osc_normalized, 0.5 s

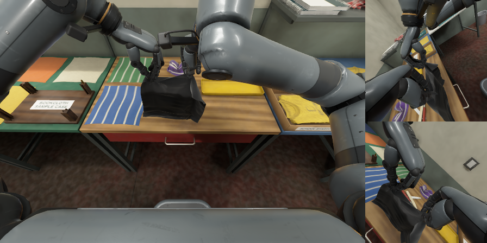R 473 -20 1052, 5 1 -100, 98 20 5, 0, tips 17 43 121, 24 56 124, 6 56 123, -13 52 121. L 473 96 1050, 1 0 -100, -24 97 0, 0, tips 17 -43 122, 24 -57 125, 6 -56 124, -13 -52 121. Base. Head 0 55. Camera 123 0 1305, 57 0 -82, 0 -100 0

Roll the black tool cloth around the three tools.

[-0.270, 0.000, -0.027, -0.014, 0.068, 0.232, 1.00, 0.000, 0.000, 0.000, 0.000, 0.000, 0.000, 0.000, 0.000, 0.000, 0.000, 0.000, 0.000, -0.257, 0.000, -0.051, 0.000, 0.004, 0.001, 1.00, 0.000, 0.000, 0.000, 0.000, 0.000, 0.000, 0.000, 0.000, 0.000, 0.000, 0.000, 0.000, 0.000, 0.000, 0.000, 0.000, 0.000]
